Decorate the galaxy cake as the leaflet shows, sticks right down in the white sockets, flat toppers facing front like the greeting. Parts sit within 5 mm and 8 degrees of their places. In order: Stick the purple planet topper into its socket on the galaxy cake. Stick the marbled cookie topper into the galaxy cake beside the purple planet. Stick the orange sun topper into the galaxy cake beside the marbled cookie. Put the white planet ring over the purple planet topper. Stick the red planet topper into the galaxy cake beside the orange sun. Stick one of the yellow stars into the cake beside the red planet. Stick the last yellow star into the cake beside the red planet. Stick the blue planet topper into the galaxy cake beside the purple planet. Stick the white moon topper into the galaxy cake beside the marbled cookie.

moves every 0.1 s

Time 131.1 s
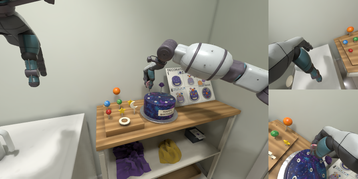C520 R527555416500600505462496593005t522544653i530571655m506569655e632533334 L424519333500600500557500418119t521514652i530370654m506370654e368500228

Rt500499500i500501500m500502500
R500498501i500502500m500502500
R500490500t500495500i500505500m500505500
R500480499t500491500i500508500m500510500
R500471498t500488500i500511500m500513500
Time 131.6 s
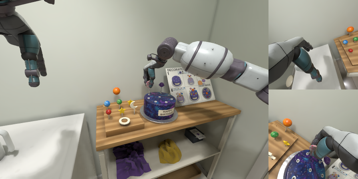C520 R527551416500600505462496593015t522540653i530576654m506574654e632532334 L424519333500600500557500418119t521514652i530370654m506370654e368500227

R497469498501501501500t500488500i500512500m500513500
R481479499503501501500t500488500i500512500m500512500e487492509
R464493501504502502500t500488500i500512500m500512500e479494515
R450505502505502502500t500488500i500511500m500512500e473496519
R445510502505502502500t500488500i500511500m500511500
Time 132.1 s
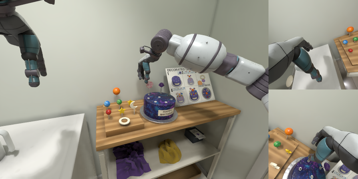C520 R515543416498600509465491593052t521522653i530594655m506594654e624529340 L424519333500600500557500418119t521514652i530370654m506370654e368500228

R444512501506502502500t500491500i500509500m500509500
R445512501506502503500
R445512501506502503500
R445512501505502503500e463496518
R448512501505501503500e463499517
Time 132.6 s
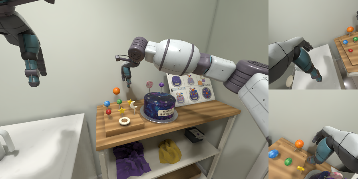C520 R487549417495598519469481593069t521513653i530603655m506603654e606525349 L424519333500600500557500418119t521514652i530370654m506370654e368500228

R453512502505501503500e465501515
R466510502504501502500
R480510501503501501500
R492505501
hold
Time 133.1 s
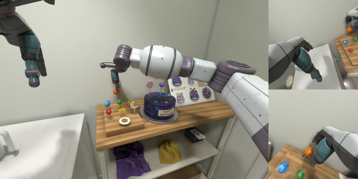C520 R472554418493597524471475592070t521513653i530603655m506603654e595525354 L424519333500600500557500418119t521514652i530370654m506370654e368500228

hold
hold
hold
R500508501t500504500i500498500m500498500
R500515503t500505500i500495500m500495500
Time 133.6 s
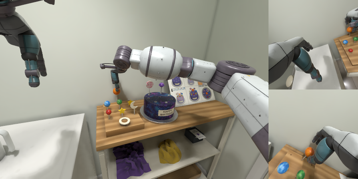C520 R472556419493597524471475592067t521514653i530602655m506602654e595525354 L424519333500600500557500418119t521514652i530370654m506370654e368500228

R499523504t500505500i500498500m500499500
R498523505t500501500i500499500m500499500
R498521505i500499500m500499500
R499515504t500504500i500496500m500497500e498509502
R500509502t500501500i500499500m500499500
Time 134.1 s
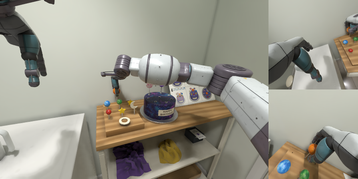C520 R471565421493597524471475592059t522518653i530598655m506599654e595528355 L424519333500600500557500418119t521514652i530370654m506370654e368500228

Rt500502500i500499500m500499500
Rt500499500
hold
hold
R499500499499500500500t500503500i500497500m500497500
R499499499t500507500i500493500m500493500
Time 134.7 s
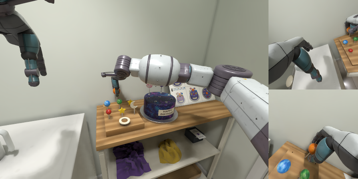C520 R471565421493597524471475592059t522519653i530597655m506598654e595529355 L424519333500600500557500418119t521514652i530370654m506370654e368500228

Rt500510500i500490500m500490500
Rt500502500i500499500m500499500
Rt500505499i500497499m500499499
Rt500510498i500496499m500499499
Rt500511498i500493499m500497499
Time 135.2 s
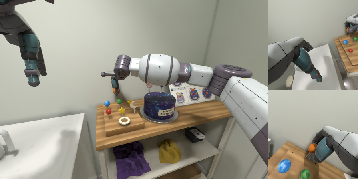C520 R471565421493597524471475592045t522526653i530591654m506593654e595529355 L424519333500600500557500418119t521514652i530370654m506370654e368500228

R500499500t501510498i500493499m500496499
R500491500i500492499m500495499
R500481500
R500470500
R501464499t500510499
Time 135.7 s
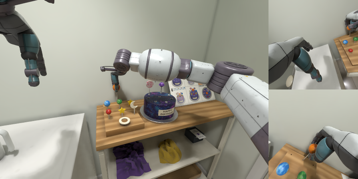C520 R471557421493597524471475592044t522526653i530590654m505591654e594526354 L424519333500600500557500418119t521514652i530370654m506370654e368500228

R503456498e499487498
R508453494
R521461485501500500500
R535474477
R544485471e540504484
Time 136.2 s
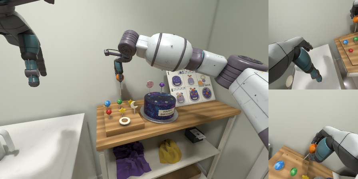C520 R481539414492597525471474592044t521526653i530590654m505591654e600520351 L424519333500600500557500418119t521514652i530370654m506370654e368500228

R546489470e543508482
R548493472e543510480
R549492476e545510477
R552492482e542511476
R553492488500500500500e543515474
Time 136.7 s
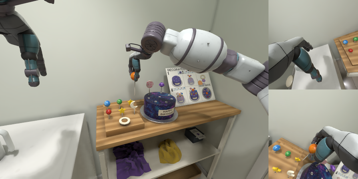C520 R505534402492596525471474592044t521526653i530590654m505591654e622525341 L424519333500600500557500418119t521514652i530370654m506370654e368500228

R555492495
R556492500
R555492505
R554492508
R550496509500500499500
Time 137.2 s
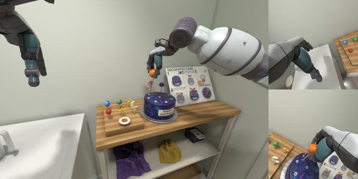C520 R532530403491596525471473592044t521526653i530590654m505591654e640533327 L424519333500600500557500418119t521514652i530370654m506370654e368500228

R543501508
R528509505
R514513503
R503510501t502511498i499494499
hold
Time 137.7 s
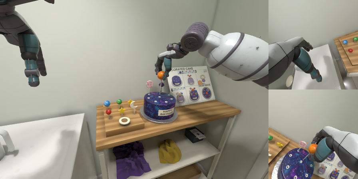C520 R542534405492596525471474592044t522526653i530590654m505591654e647538320 L424519333500600500557500418119t521514652i530370654m506370654e368500228

hold
hold
hold
R500503500499500500500
R500506501497500500500
R500509501
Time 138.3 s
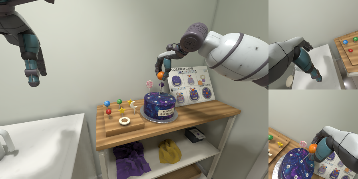C520 R542535405492597524471475592044t522526653i530590654m505591654e647538320 L424519333500600500557500418119t521514652i530370654m506370654e368500228

R500510501
R500511500
R500512500
R500516499t500510498m501497500
R500521500
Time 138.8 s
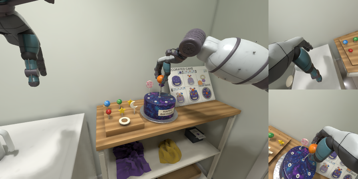C520 R542541405492597523471476593044t522526653i530590654m505591654e648540319 L424519333500600500557500418119t521514652i530370654m506370654e368500228

R500521500
R500517500
R500509500
hold
R500500500
hold
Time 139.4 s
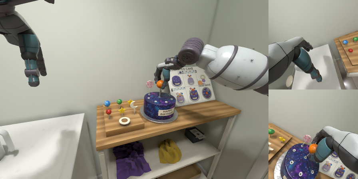C520 R542548405492597523471476593044t522526653i530590654m506592654e650542317 L424519333500600500557500418119t521514652i530370654m506370654e368500228

hold
Rt500505499i500497499m500498499
R500501500t499500500i500499500m500499500
Rt500499500i500501500m500501500
hold
Rt501500500i500501500m500502500
R500498499t500499500i500502500m500502500
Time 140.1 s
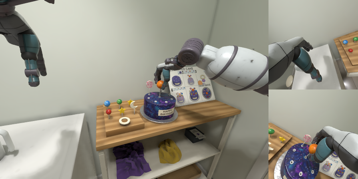C520 R542549405492597523471476593048t522524653i530592654m506593655e650542317 L424519333500600500557500418119t521514652i530370654m506370654e368500228

R501490497t500495500i500505500m500505500
R501481496t500491500i500509500m500508500
R501475495500496499500t500489500i500511500m500510500
R498477495499492499500t500490500i500510500m500509500
R491489492499487498500
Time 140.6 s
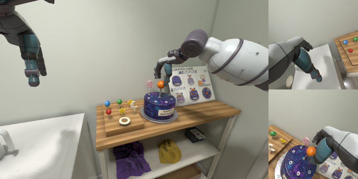C520 R542540403492597522466476591070t522513653i530603654m506604655e649540318 L424519333500600500557500418119t521514652i530370654m506370654e368500228

R483505488498484497500
R478515485498481497500
R476517484498481497500t500499500
R476518484498481498500
R476518483498481498500
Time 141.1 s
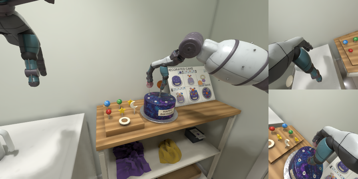C520 R532545395491598517439481577076t521510653i530606654m506606655e648540319 L424519333500600500557500418119t521514652i530370654m506370654e368500228

R477518484498481498500
R476518484498481497500
R476518484498481497500
R476518484498480497500e491499510 Le500500500
R476517484498481498500
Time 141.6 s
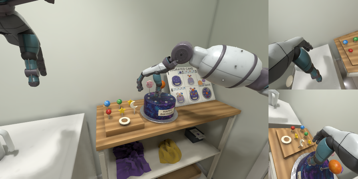C520 R520554387492599511416487552076t521510653i530606654m506606655e645538323 L424519333500600500557500418119t521514652i530370654m506370654e368500228

R476518484498481498500
R475517484498481498500
R476518484498481497500
R476517484498481497500
R476517484498481497500
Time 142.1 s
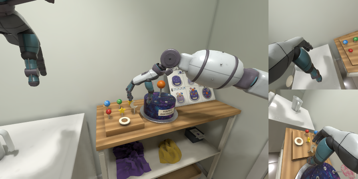C520 R508563378494600506403492522076t521510653i530606654m506606655e638536330 L424518333500600500557500418119t521514652i530370654m506370654e368500228

R475518484498481497500e479498519
R475518484498481497500
R475518484498481498500
R476517484498481498500
R477516484498482497500
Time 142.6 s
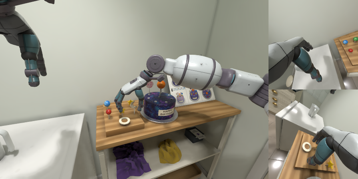C520 R496572370497600501401497489076t521510653i530606654m506606655e627535339 L424519333500600500557500418119t521514652i530370654m506370654e368500228

R480515486498484497500
R486513490499488498500
R493510495499492499500
R498506498
R500502500500499500500
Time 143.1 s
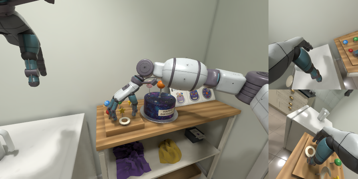C520 R490577366500600499405500470076t521510653i530606654m506606655e619534344 L424519333500600500557500418119t521514652i530370654m506370654e368500227

hold
hold
hold
R501508500t500504500i500496500m500496500
R501516500t500502500i500499500m500499500
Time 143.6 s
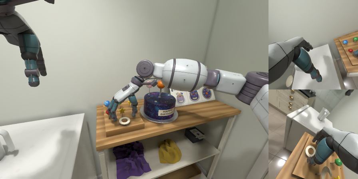C520 R490579366500600499405500470073t522511653i530604654m506605655e619534344 L424519333500600500557500418119t521514652i530370654m506370654e368500228

R501520500t500506500i500496500m500498500e502508501
R500517500t500502500m500498500e500507500
R500510500t500502500m500499500e500505500
Rt500506500i500495500m500496500
Rt499500500i500499500m500499500
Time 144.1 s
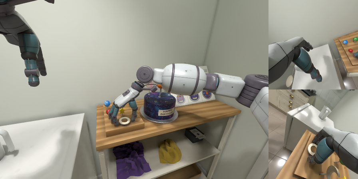C520 R490585366500600499405500470064t522516653i530600654m506602655e620537344 L424519333500600500557500418119t521514652i530370654m506370654e368500228

Rt500504500i500497500m500498500
Rt500498500i500502500
R500501500t500503500i500496500m500496500
Rt500504500i500495500m500493500
Ri500495500m500494500
Rt500504500i500495500m500495500
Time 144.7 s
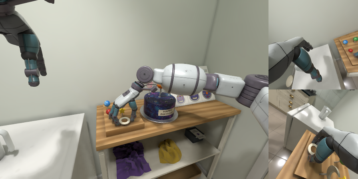C520 R490585366500600499405500470054t522520653i530595654m506595655e620537344 L424519333500600500557500418119t521514652i530370654m506370654e368500228

Rt500504500i500495500m500495500
hold
Rt500502500i500499500m500499500
Rt500507499i500497499m500499499
Rt501512498i500495499m500498499
Ri500494499m500497499
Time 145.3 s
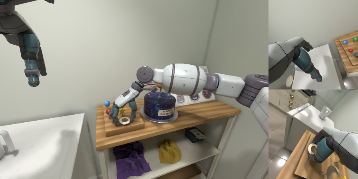C520 R490585366500600499405500470050t521522653i530592654m506593655e620537344 L424519333500600500557500418119t521514652i530370654m506370654e368500228

R500495500t501512499i500492499m500495499
R500486500500501500500m500494499
R502473502500503500500
R505461505500506500500m500495499
R513456512500508500500
